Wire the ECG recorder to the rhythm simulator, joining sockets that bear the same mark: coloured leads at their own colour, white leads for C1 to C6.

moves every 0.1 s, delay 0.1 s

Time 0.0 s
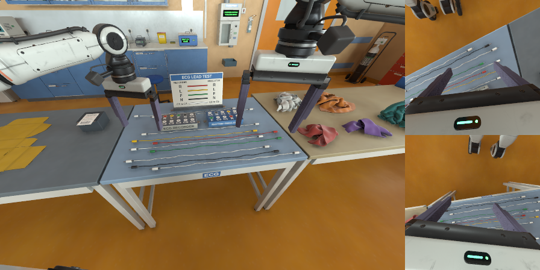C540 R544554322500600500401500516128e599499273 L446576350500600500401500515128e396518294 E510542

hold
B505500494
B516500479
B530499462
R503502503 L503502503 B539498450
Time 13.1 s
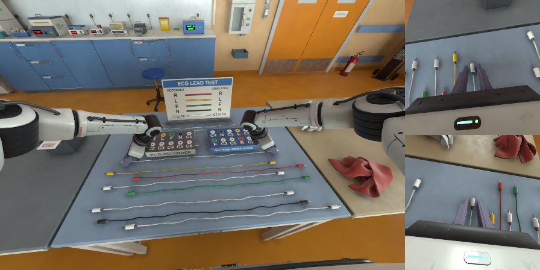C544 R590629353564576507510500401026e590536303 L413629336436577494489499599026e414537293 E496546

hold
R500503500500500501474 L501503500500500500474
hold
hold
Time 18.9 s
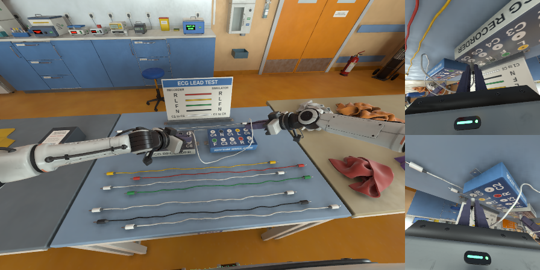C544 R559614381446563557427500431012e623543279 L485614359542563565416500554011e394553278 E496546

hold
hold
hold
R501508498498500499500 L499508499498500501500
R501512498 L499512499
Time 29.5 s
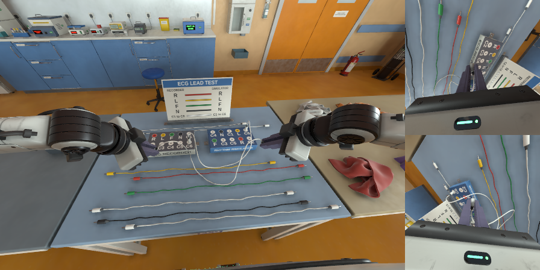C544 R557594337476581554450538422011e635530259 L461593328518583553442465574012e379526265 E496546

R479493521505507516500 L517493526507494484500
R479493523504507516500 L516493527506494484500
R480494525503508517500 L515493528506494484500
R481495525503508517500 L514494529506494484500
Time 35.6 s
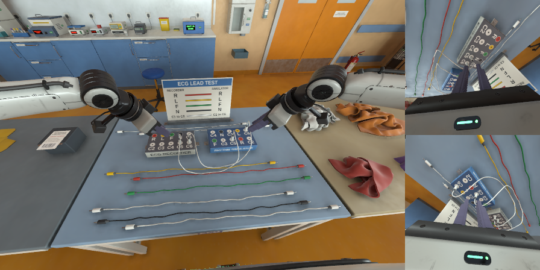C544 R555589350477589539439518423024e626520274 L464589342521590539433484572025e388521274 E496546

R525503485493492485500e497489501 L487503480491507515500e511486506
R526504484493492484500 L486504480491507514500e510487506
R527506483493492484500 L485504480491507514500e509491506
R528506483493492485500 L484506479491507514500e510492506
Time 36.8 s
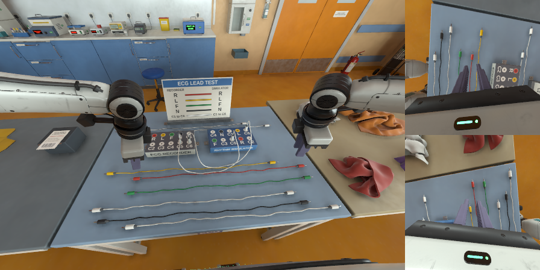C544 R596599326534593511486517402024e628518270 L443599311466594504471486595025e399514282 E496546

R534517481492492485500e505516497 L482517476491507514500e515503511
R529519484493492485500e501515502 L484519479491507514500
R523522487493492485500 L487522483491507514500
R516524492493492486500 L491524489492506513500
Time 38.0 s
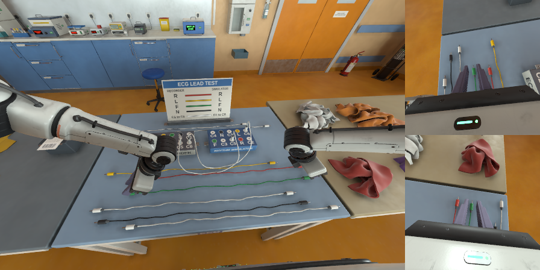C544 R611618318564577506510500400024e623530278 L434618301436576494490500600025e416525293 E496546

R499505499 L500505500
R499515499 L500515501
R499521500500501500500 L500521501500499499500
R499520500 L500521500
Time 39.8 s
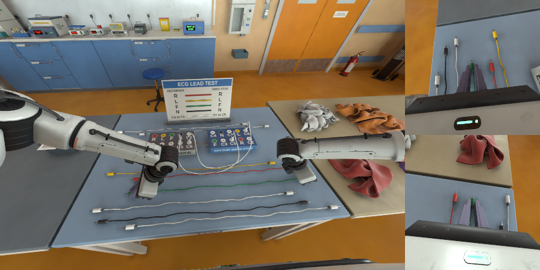C544 R610629318564576505508500400012e620535282 L434629301436577494489500599012e418533294 E496546

R473488504504500507500 L479487505505500494500
R464481505505501509500 L470482506507499491500
R459479506506501511500 L467480507508499490500e444484465
R455477507507501513500 L468478509509499489500e442488456
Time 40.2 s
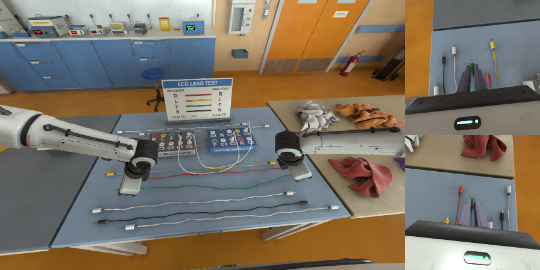C544 R596622320553584511507509401012e620532282 L422622303447584501488491599012e398525283 E496546

R454476506507502514500 L472476509510498489500
R455477507507502515500 L483476510511497488500
R458480507508502516500 L495479510511497487500
R462482507508503516500 L505480511511497487500
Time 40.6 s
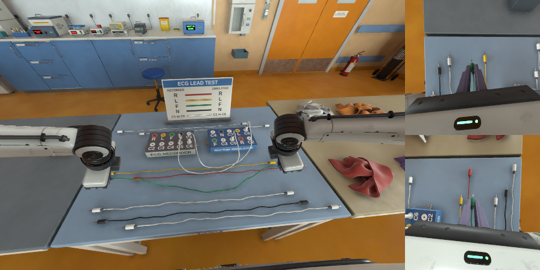C544 R576611323534592520501521402012e620529282 L415611308463592514481478596012e379521263 E496546

R465483506508503516500e502494496 L513481511511497486500
R467484505507503516500 L520483511511496486500
R469484506507504516500 L524484511511496486500
R471485506508504516500 L528485512511496486500
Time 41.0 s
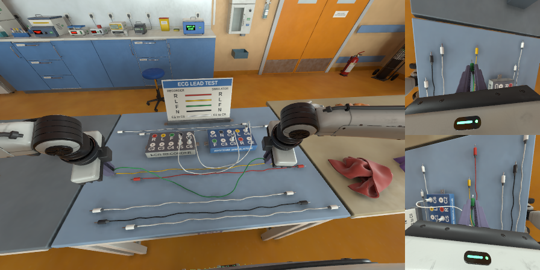C544 R561605325513595530489531406012e622528280 L422604312482594529470467590012e374521254 E496546

R472486506508504516500 L531485513511495486500
R474487508507504516500 L531486514510495486500
R474487509506504516500 L530488516510495485500
R474487511506505516500 L528489520510495485500
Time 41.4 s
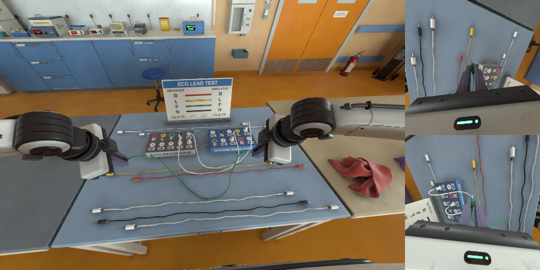C544 R549598328492591540475537411012e625529277 L436598319499590543456461581012e373522253 E496546

R474488513506505516500 L526490523509495485500e501500502
R475490515506505516500e503503497 L525492525508495485500
R476491516505506517500e500503499 L523492528508494484500
R477491518504506517500 L521494530508494484500
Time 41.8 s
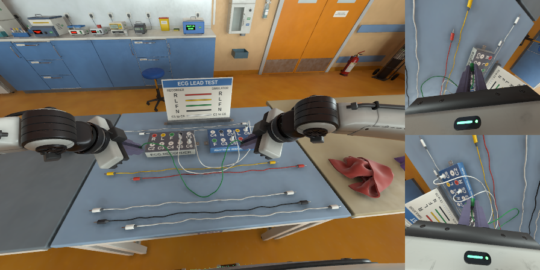C544 R538593335475584549458536417012e625530276 L447593330514583554440463571012e374523255 E496546

R478492520504506516500 L519496533508493484500
R478493522504506516500 L518498536507493484500
R479494523503506517500 L516499538506493484500
R480494524503506517500 L514500540506493484500
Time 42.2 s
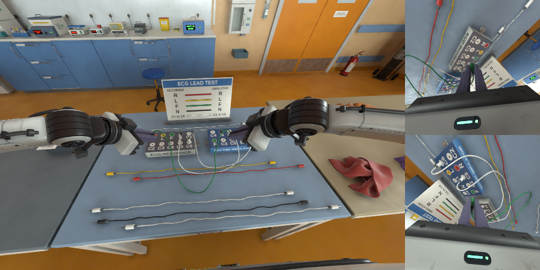C544 R528590344460573555442527423012e624534278 L455592346527572564425473561012e376528260 E496546

R481494525503506517500 L514500540506493484500
R481494524502506516500 L513501539506493485500
R482495522502506515500 L511501536505494486500
R486496518502505512500 L509500530504495488500e509515511
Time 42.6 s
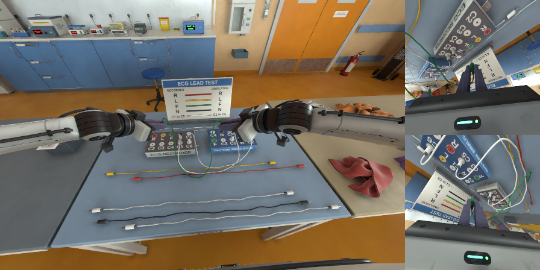C544 R520588355449560562430513429012e621540281 L461593362535559573415487551012e380536267 E496546

R490497513502504509500 L506499522504496491500e507511508
R495498507501502505500 L503499512
L501500503501499499500
R500499500 L500500500
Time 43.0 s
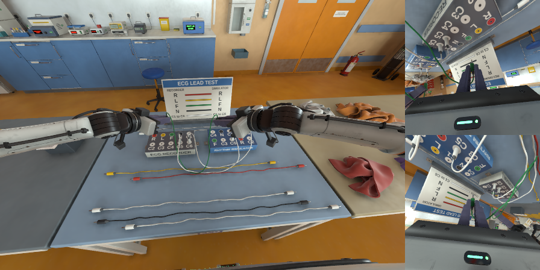C544 R517587358446555564427508432012e620542282 L463592368537554576412492548012e383538269 E496546

hold
hold
hold
R500514503497500500500e496499504 L499509503496500500500
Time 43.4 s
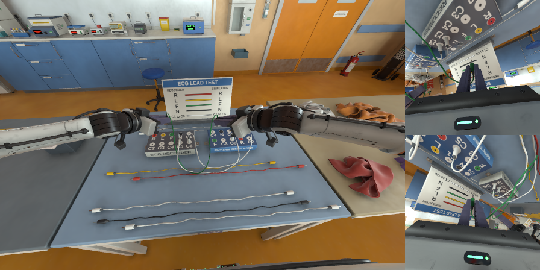C544 R517587358446555564427508432012e620542282 L462592368537554576412492548012e383539269 E496546

R500529506493500499500 L499519506492500500500
R500539508491500499500 L499527508491500499500
R500543506491500499500 L500531506492500499500
R500536504 L500529503495500500500
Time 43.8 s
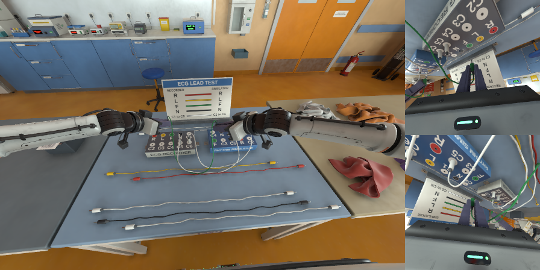C545 R517602361447563557427501431012e616545285 L462603371537562569412499548012e387538274 E496546

R500527501498500500500 L499524501
R501518500 L499518500499500500500
R501514500 L500514500
R500511500 L500511499
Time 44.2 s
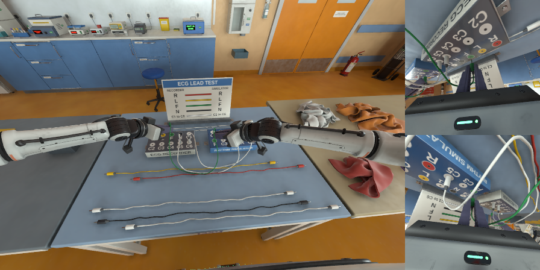C544 R517612361447564556427500431012e615549286 L462612372537564567412500548012e388542275 E496546

R500508500 L500509499
R500507500 L499507500
R501508500 L499508500
R501509500499501499500 L499508500
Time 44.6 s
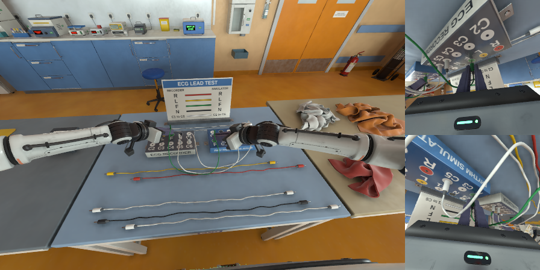C544 R517614362447563556428500431012e614551286 L462615372538563568413500548012e389545275 E496546

hold
hold
hold
R501507500499500499500 L499508500
R501511500 L499512499498499501500
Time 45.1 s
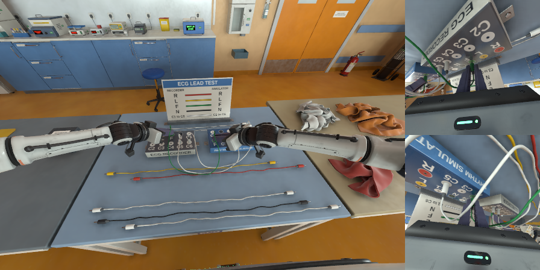C544 R517615362447563556427500432012e614552286 L462615372538563568413500548012e389545275 E496546

R502515500498500498500 L499516499
R502517500e496500504 L499519499497500502500
R502517500
R502512499
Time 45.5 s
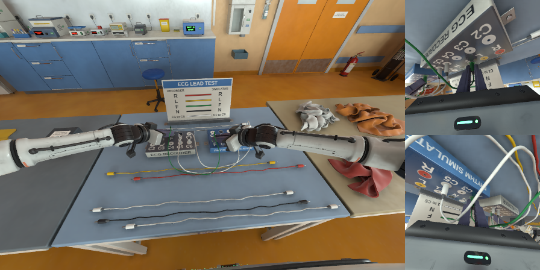C544 R517617362447563556427500431012e613552287 L462617372537563568412500548012e389547276 E496546

R501505500498501498500 L499507499498500501500
R501499500499501499500 L499501500e500494501
R501498500 L499499500499500500500e501492503
Le501496502
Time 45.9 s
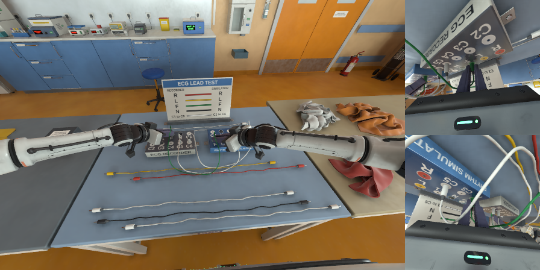C545 R517617361447564556427500432012e614552286 L462617371538563568413500549012e389545275 E496546

hold
hold
R501497500500500500513 L499499500500499501513
hold
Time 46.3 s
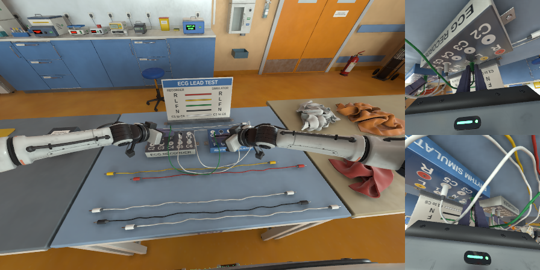C545 R517616361447564556427500432012e613551286 L462617371538563568412500548012e389545275 E496546

L499499500500500500500
hold
hold
R500500500
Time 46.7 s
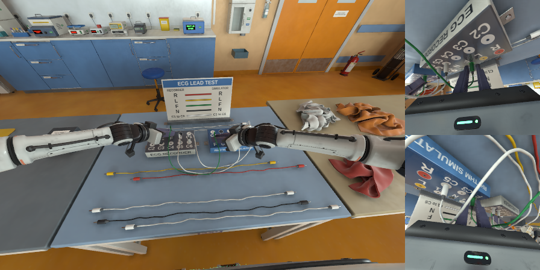C544 R517616361447564556427500432025e614551286 L462616372537563568412500548025e389545276 E496546

R500500500 L501499500
R502493498 L500493497
R504483496 L498484495
R504475495499498497500 L497475494498501503500
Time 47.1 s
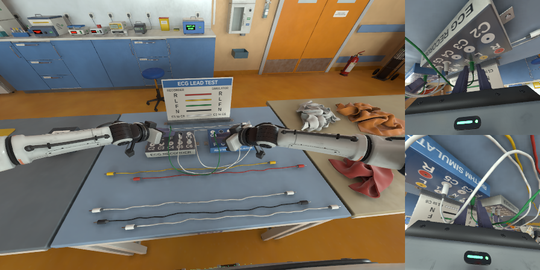C545 R517613361447564556427500432025e615549285 L462614371537563568412500548025e388543274 E496546

R504469495498497494500 L497469494496503506500
R507462494496496491500 L495462492495505508500
R509459491495495489500 L493459488493506510500
R513464486495494487500 L491464482492507512500
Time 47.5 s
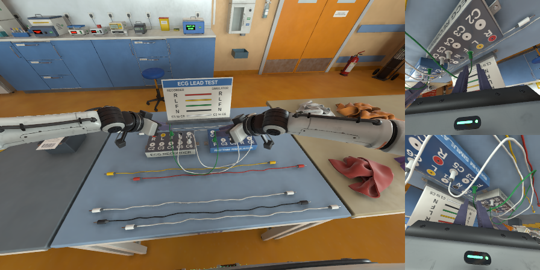C545 R520599358452571551430505428025e616536286 L459599367534571562415495552025e387526274 E496546

R517476482494493485500 L488476477491508513500
R520486481494493484500e499477500 L485487474491508514500e500477494
R520493481494493484500e497480501 L484493472490508514500
R522497480493493485500 L483497471490507514500
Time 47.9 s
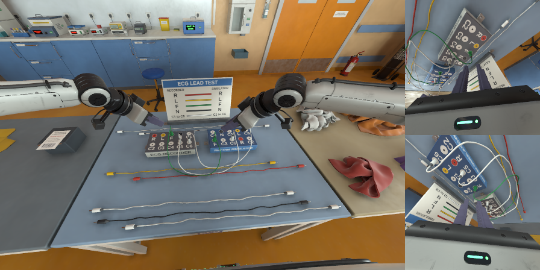C544 R528589351465584541440513421025e617526286 L454590357525584549424486563025e386516271 E496546

R523500479493492485500 L482500471491507514500
R524503479494493484500 L481503470491508515500
R524504479494493484500 L481504469490508515500
R525505478493493484500 L480505468490507514500
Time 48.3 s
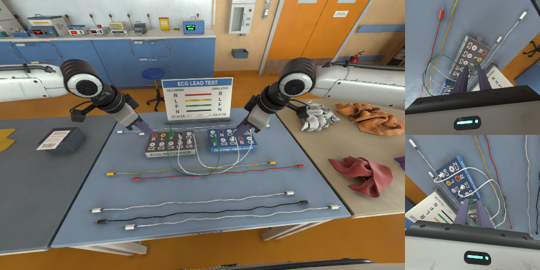C544 R538589341481594530453518414025e616522285 L446589344511593534435480574025e386512269 E496546

R527506478494493484500 L479506468490507514500
R527507477494493485500 L478507466491508514500e501492497
R529508476494494485500 L478508465491508514500e500492496
R530509474494494484500 L477509463491507514500e500496497
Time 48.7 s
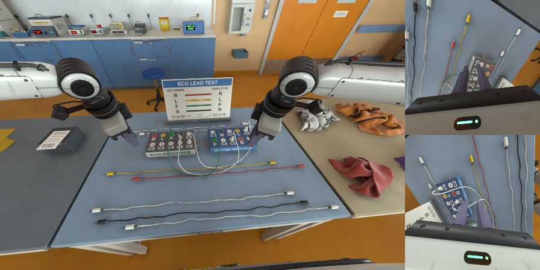C544 R550592331501598520467519407025e617521285 L437592329494598521449479583025e385509267 E496546

R531509474494493484500 L475510462490507514500e499496496
R532510472493493485500e502497497 L474511460490507514500
R534513471493493485500e503498496 L474512458491507514500
R535514471494493484500 L473514458491508514500e492512496
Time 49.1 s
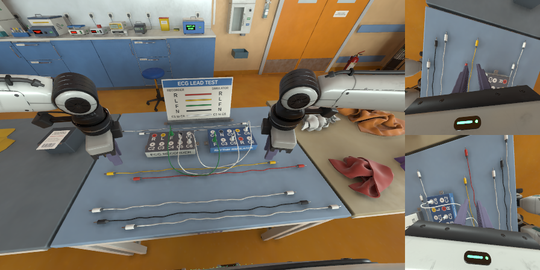C544 R564596319522597512482517403025e618520283 L426597312475596509463482591025e384508265 E496546

R534515471494493484500 L473515458490508514500e492516498
R532516472494493485500 L474517460491507514500e498510502
R530518475494493485500 L477518464491507514500e499516506
R525520480494494484500 L481520470490507514500e506519515
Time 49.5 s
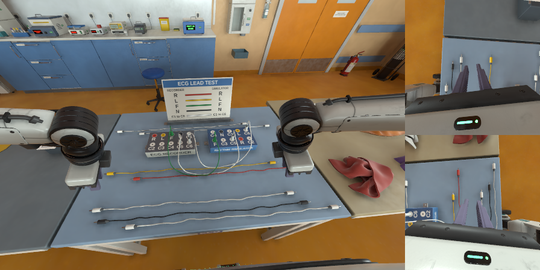C544 R579603307543590508496511401025e619522282 L414603294456590501477488597025e382515265 E496546

R518523485494494484500 L485524478491507514500
R511525492494494486500 L490526489492507513500
R506525498495494489500 L496524496493506511500
R502517500497497493500 L499517499496503506500
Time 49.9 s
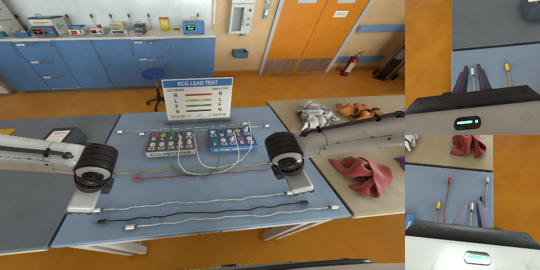C544 R586614302561579506507502400025e610528291 L409614286439579495489498599025e390522276 E496546

R500509500 L500509500
L500503500
hold
hold
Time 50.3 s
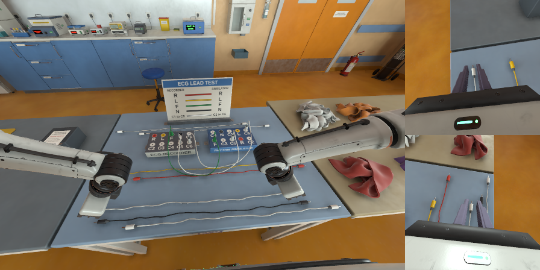C544 R586617302565576505508500400025e608530293 L409618286436577494491500600025e391524278 E496546

R498511500500499501500 L500510500
R498521500500498501500 L500519500
R499523500 L500521500499500500500
R499519500 L501519500e502517503
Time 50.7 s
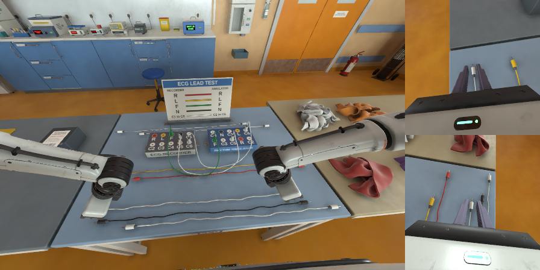C544 R586623302564577506510500401025e607534294 L409623286436577494491500600025e392528279 E496546

R499515500 L501515500e498515500
R499511500 L500511500e498513499
R500506500 L500506500
hold
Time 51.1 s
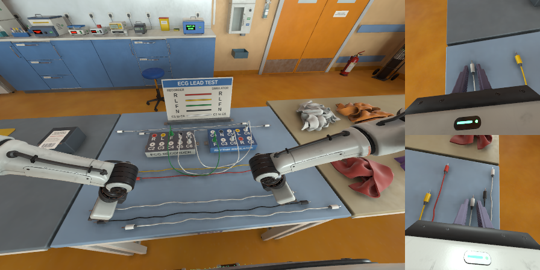C544 R585628302564577507510500401024e605536295 L409629286436576494491501600025e392533279 E496546

R501502500500500501500
R501502500500500501476 L500501500500500500476
hold
hold
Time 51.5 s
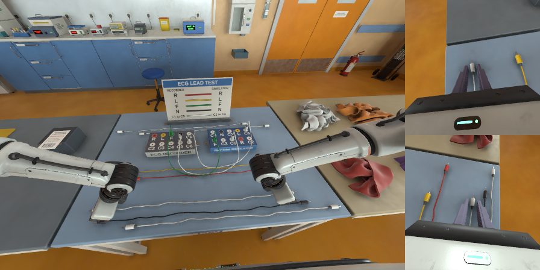C544 R585629302563577507510500401025e606536295 L409629286436576494491500600025e392533280 E496546

hold
hold
hold
hold
hold
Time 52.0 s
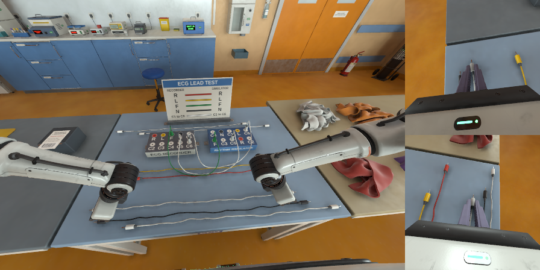C544 R585628302563577507510500401012e606536295 L409629286436577494491500600012e392533280 E496546

R497491509503500506500 L500491508504499494500
R493480518507500512500 L501480517508499489500
R490472521509501515500 L503473522510499487500
R488472522509502516500 L505472524511499486500e471490464
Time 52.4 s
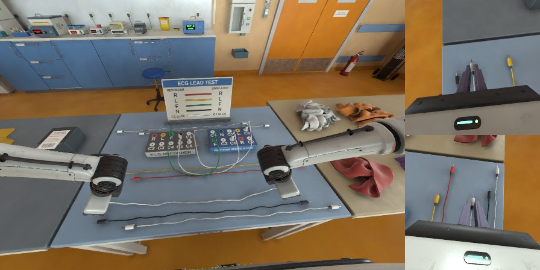C544 R583621308551585513509510401012e614530288 L410621292447585502489491599012e384527271 E496546

R484474521509502516500 L509474524511498486500e476497467
R480476518509502516500 L513477521511497486500
R478478517509503516500 L518479520511497486500
R475480515508504516500 L522481519511497486500
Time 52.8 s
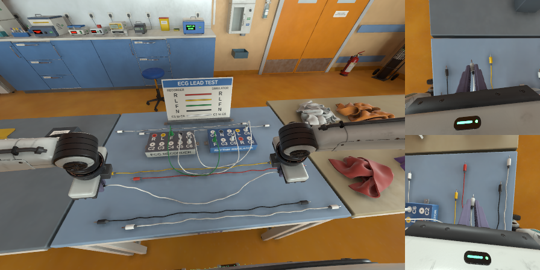C544 R574610317530592524501525403012e623526279 L415610302466593515482478596012e375525258 E496546

R472482514508504516500e506494491 L524483518511497486500
R470483513508504516500 L526484518511496486500
R469483512509504517500 L528484517510496485500
R470485512508504517500 L529485517510496485500
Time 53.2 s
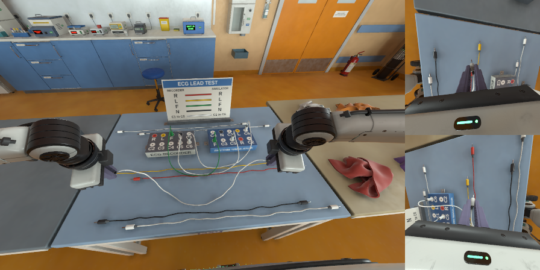C544 R561603322509594534487535407012e625525275 L427603310485595529470468590012e373525254 E496546

R469485513508505517500 L528485518510496485500
R469486515507505517500 L528487518510496485500
R470488518507505516500 L527488519510495485500
R471489521507506517500 L526488520509495485500
